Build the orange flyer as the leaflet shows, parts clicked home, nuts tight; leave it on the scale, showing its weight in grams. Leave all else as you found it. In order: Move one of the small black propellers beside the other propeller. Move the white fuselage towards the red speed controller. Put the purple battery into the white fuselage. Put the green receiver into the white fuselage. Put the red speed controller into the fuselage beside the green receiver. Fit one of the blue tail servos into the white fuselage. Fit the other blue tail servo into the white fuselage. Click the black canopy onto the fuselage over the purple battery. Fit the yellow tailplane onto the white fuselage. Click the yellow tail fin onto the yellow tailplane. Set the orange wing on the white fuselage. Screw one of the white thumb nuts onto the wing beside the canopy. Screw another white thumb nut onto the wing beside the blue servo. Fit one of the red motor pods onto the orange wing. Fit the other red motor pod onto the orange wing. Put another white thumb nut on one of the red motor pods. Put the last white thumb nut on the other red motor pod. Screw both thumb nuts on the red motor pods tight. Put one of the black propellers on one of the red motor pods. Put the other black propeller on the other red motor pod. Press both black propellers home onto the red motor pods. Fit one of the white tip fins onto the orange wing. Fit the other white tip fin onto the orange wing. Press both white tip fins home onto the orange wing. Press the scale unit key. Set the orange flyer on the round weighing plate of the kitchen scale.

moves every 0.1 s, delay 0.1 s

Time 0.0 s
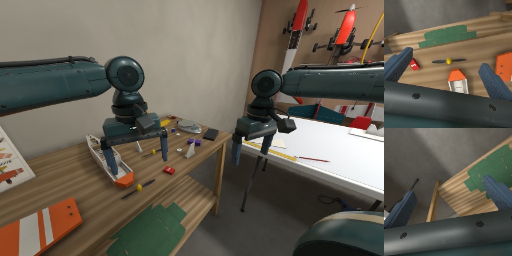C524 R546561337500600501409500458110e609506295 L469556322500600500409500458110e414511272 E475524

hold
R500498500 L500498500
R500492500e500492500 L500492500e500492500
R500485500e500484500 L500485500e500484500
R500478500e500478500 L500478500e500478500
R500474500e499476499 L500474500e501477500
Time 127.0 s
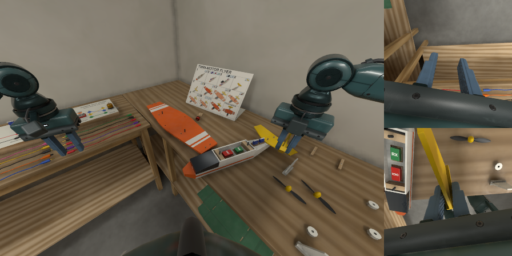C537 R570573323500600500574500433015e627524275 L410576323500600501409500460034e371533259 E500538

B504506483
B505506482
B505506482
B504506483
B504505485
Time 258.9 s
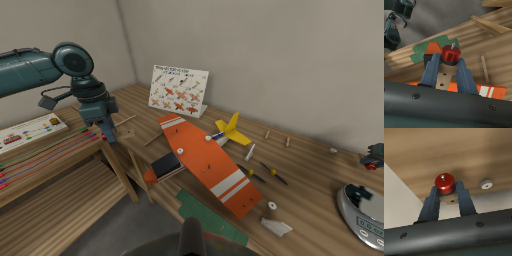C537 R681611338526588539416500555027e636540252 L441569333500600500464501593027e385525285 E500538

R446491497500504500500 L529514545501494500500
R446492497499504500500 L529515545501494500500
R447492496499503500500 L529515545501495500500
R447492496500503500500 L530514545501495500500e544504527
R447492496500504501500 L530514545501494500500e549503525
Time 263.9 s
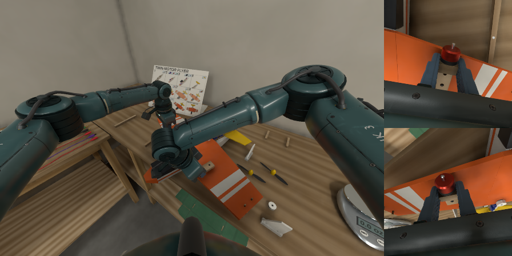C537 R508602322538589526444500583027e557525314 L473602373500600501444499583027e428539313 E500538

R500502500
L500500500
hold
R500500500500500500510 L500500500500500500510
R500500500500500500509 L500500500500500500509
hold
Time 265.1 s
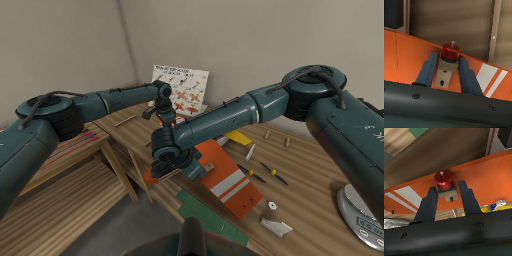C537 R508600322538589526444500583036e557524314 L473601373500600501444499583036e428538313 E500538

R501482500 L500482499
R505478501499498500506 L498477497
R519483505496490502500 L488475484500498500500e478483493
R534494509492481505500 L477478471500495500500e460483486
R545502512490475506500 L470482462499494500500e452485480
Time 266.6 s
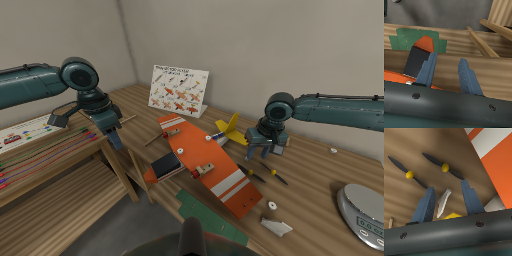C537 R564597335502600504400503492042e620529286 L439575329500600501428499569036e382527281 E500538

R554506512488472498500 L491496488499498500500
R555506512489471496500e500500500 L496499494
R556505512490471494500
R556504513491472492500
R557505514492472491500
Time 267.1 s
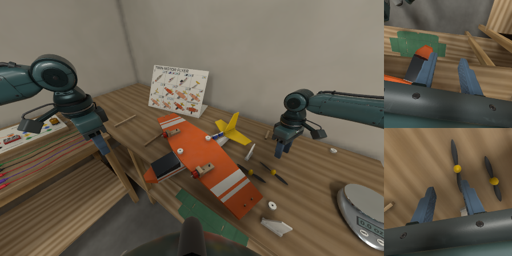C537 R593600341511598486417501444042e621530284 L435573322500600500425500567036e378527274 E500538

R557505515493471490500
R557505515493471489500e495500507
R557505515493471489500
R557504517494472490500
R557505518496472489500
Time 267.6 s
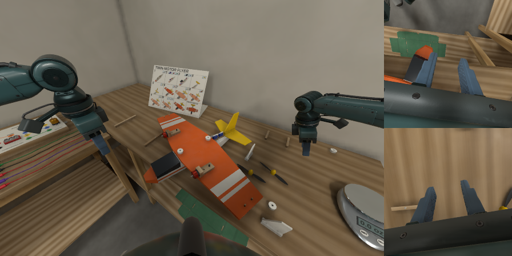C537 R623603348535592484455502411042e620532286 L435573322500600500425500567036e378527274 E500538

R557505519499471488500
R556505519501471487500
R556504520501471487500
R556504521502471487500
R554504521502471487500
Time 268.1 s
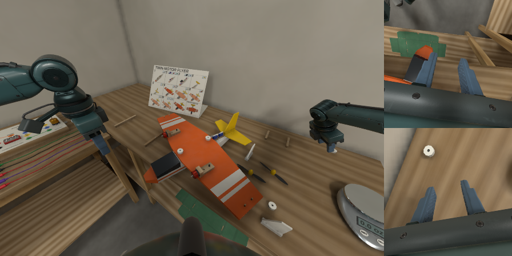C537 R653606357557582504503502400042e622535284 L435573322500600500425500567036e378527274 E500538

R548504519502473488500
R540505516502477490500
R524509511501486494500
R510513507501494498500
hold
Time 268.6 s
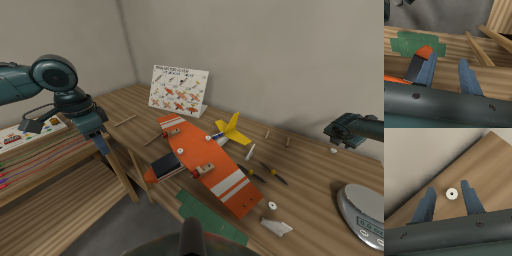C537 R676609365564571529542499409042e624541281 L435573322500600500425500567036e378527274 E500538

R499504502501499500500
hold
hold
hold
hold
R500506499
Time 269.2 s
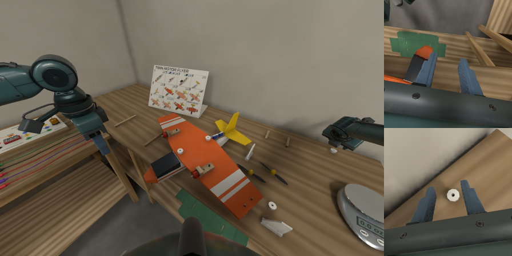C537 R676611366563571531544500410042e624542282 L435573322500600500425500567036e378527274 E500538

R499513498
R499517498500500499500
R500517499
R500514500
R500510500
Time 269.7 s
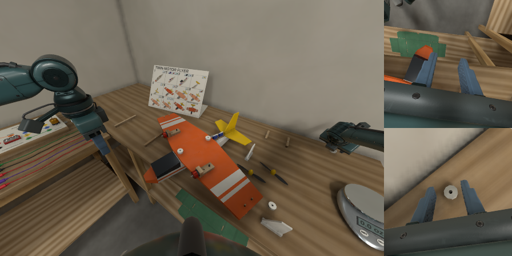C537 R676617365564570531544500410042e623545283 L435573322500600500425500567036e378527274 E500538

R499506500
hold
hold
R501500500500500500476
hold
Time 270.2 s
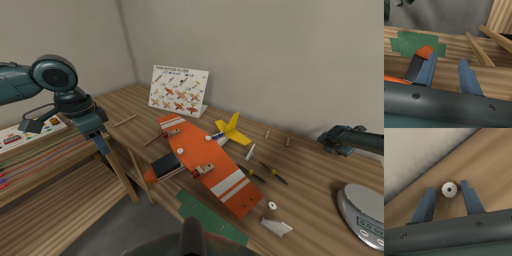C537 R676620365564570531544500410042e622546284 L435573322500600500425500567036e378527274 E500538

R500500500
hold
hold
hold
R500500500500500500493
R500500500500500500504
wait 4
R500489500
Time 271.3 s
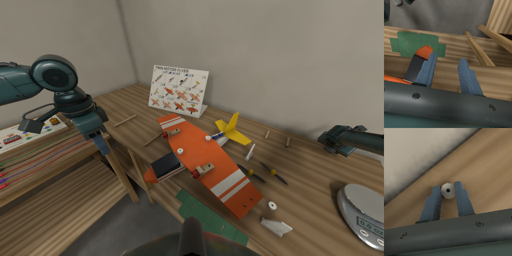C537 R676620365564570531544500410024e622546284 L435573322500600500425500567036e378527274 E500538

R497479498500500501500
R483474493498497503500e513478483
R467476487495493506500
R456478484494490508500
R452482482493489509500
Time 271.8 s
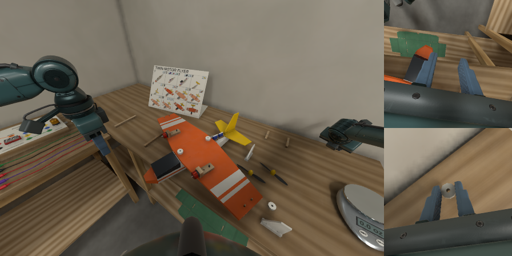C537 R669611362559574532548499413024e627540277 L435573322500600500425500567036e378527274 E500538

R450483481493489509500
R449483481493489509500
R449483481493489509500
R449482481493489509500
R449482480493489509500
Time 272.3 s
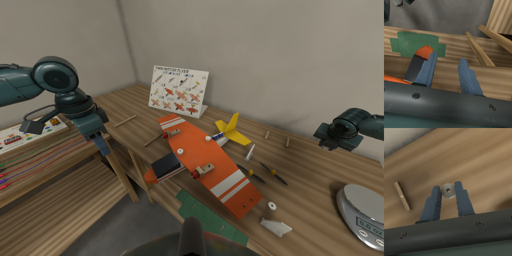C537 R644601353541585533565499424024e633536263 L435573322500600500425500567036e378527274 E500538

R449482480492489508500
R449482480492490508500
R449482481491490507500e499493501
R450482480490489506500e498490504
R450482479490489506500e496488508
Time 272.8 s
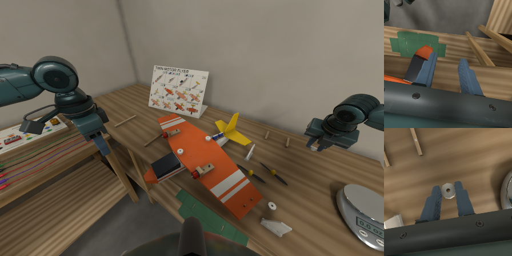C537 R618592343523593528578499437024e634534259 L435573322500600500425500567036e378527274 E500538

R450482479490489506500
R450481479490489506500
R450480479490489505500
R451481479490490505500
R454482481490490505500
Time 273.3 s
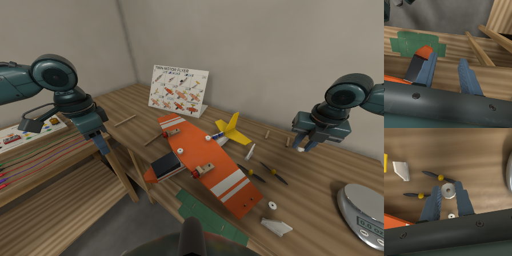C537 R592581332510598515589498454024e632528264 L435573322500600500425500567036e378527274 E500538

R458484483491491505500
R466487486493493504500
R475490489495495503500e493489510
R485494493497496502500
R491497496498498501500
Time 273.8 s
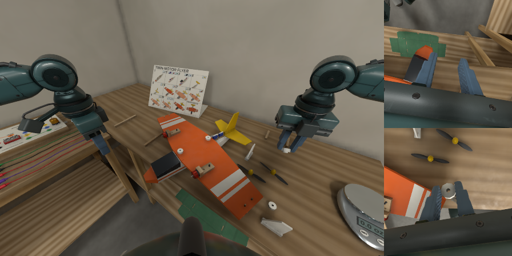C537 R572573324501600502594500467024e627522272 L435573322500600500425500567036e378527274 E500538

R496499498499499501500
hold
hold
hold
B500500499
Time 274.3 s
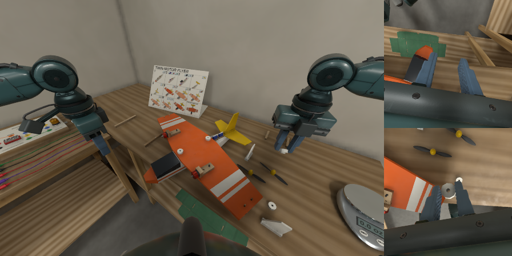C537 R570573323500600500595500469024e626521273 L435573322500600500425500567036e378527274 E500538

B500501493
B501502482
B501504467
B502505454
B502506443
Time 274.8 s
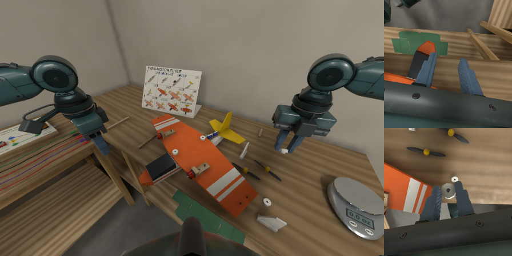C537 R570573323500600500595500469024e626521275 L435573322500600500425500567036e377527272 E500538

B503507435
B503508428
B503508424
B503508422
R500500500 B503508423
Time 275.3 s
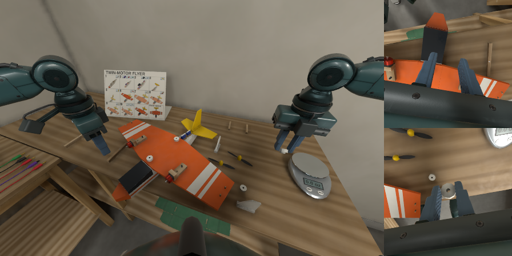C537 R570573323500600500595500469024e625521276 L435573322500600500425500567036e377527271 E500538

B503508426
B503507432
B502506441
B502505451
B501504463
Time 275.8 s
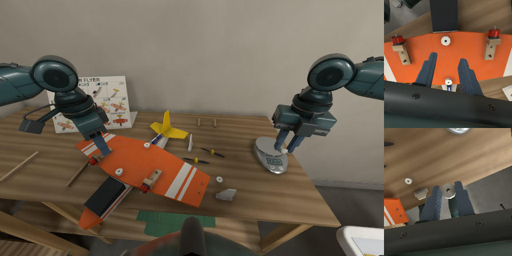C537 R570573323500600500595501469024e626521273 L435573322500600500425500567036e378527274 E500538

B501502476
hold
hold
hold
hold
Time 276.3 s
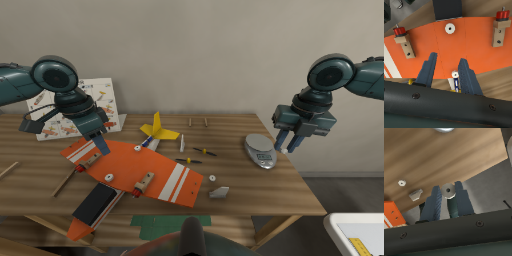C537 R570573323500600500595500469024e626521273 L435573322500600500425500567036e378527274 E500538

hold
R508501500500503500500 L501489500
R518502500500507500500 L505480500500500500506
R530504500500512500500 L521480501
R537505500500515500500 L539487502500499500500
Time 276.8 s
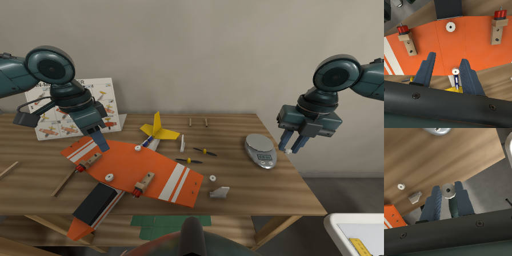C537 R575573323500600500593500463024e628522271 L436568322500600500425500567042e379526275 E500538

R541506500500516500500 L550494502
R542506500500516500500 L554498502500499500500e532485534
R537505500500515500500 L555500502500499500500e536484533
R530504500500512499500 L555500502e540486532
R522502500500509499500 L555501502500499500500e542490530
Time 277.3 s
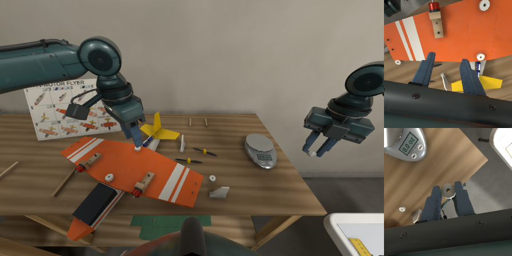C537 R595576323499600500579501439024e633529260 L463565324500600500424499565042e393519291 E500538

R514501501500506500500 L555501503500499499500e545492528
R507501501 L556500503500499499500e546492524
L555500502500499499500e548493521
L555500502e550495518
L555500502500499500500e551497515
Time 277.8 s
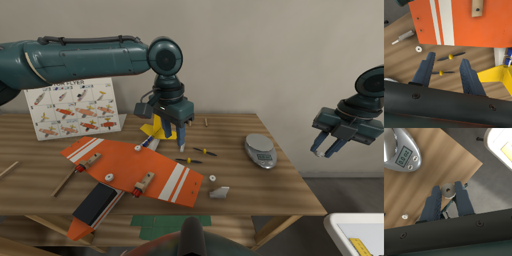C537 R600577323500600500575500433024e634531257 L492566325500600500423500564042e417514305 E500538

L554503503e551498511
L552507503500499499500
L544516502
L534525502501499499500
L522532502
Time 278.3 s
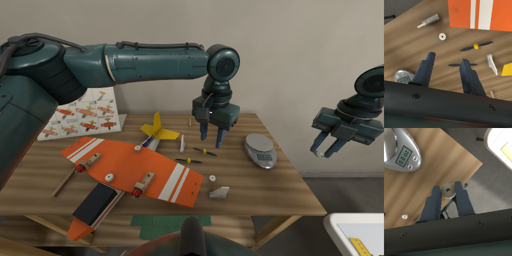C537 R600577323500600500575500433024e634531257 L518570326500600499422500563042e443514311 E500538

L513535501
L506537500500500500500e507516504
L502538500e504517504
L500539500e502519504
L500539500e500518503
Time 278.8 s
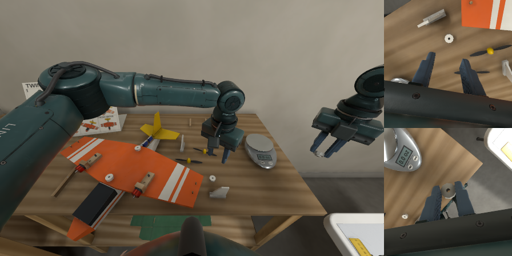C537 R600577323500600500575500433024e634531257 L523589327500600500422500562042e450523313 E500538

L500538500
L500537500
L499534501
L499529501
L500520500
